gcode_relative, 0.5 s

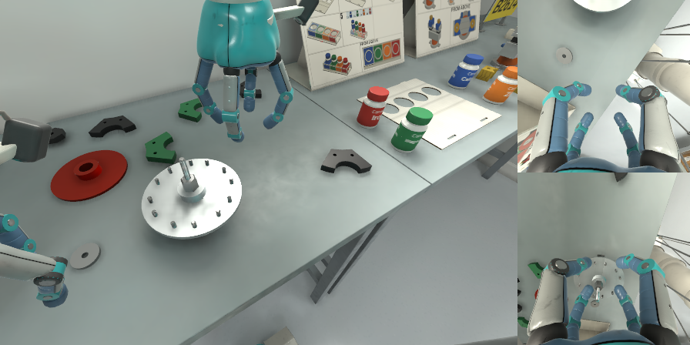R 379 -144 163, 0 0 -100, -78 63 -1, 50, tips 0 -31 123, 32 0 123, 0 32 123, -31 0 123. L 281 113 129, 0 0 -100, -25 -97 0, 50, tips 0 31 123, 32 0 123, 0 -32 123, -31 0 123. Base. Head -29 47. Camera 146 -38 331, 60 -33 -73, -48 -88 0

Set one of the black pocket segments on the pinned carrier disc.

T1 G91 G1 X0.0 Y0.0 Z0.0 A0.0 B0.0 C0.0 S126.1
T1 M100 (thumb) 0.0 -39.3 1.1
T1 M100 (index) 60.4 0.0 -10.6
T1 M100 (middle) 0.0 41.6 0.6
T1 M100 (ring) -59.0 0.0 -9.6
T2 G91 G1 X0.0 Y0.0 Z0.0 A0.0 B0.0 C0.0 S49.8
